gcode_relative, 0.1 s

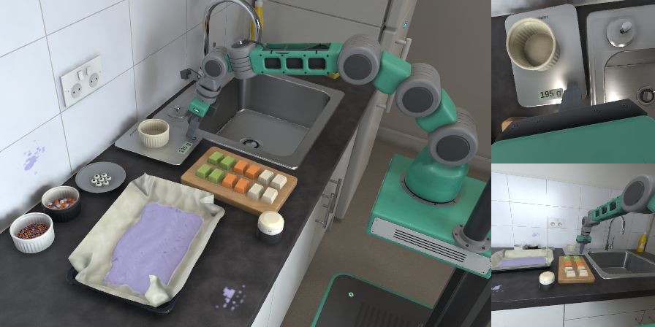R 753 106 33, 28 4 -96, 15 -99 0, 0. Camera 155 1143 867, 29 -73 -62, -90 -43 8

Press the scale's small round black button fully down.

G91 G1 X0.0 Y0.0 Z2.9 A0.0 B0.0 C0.0 S0.1
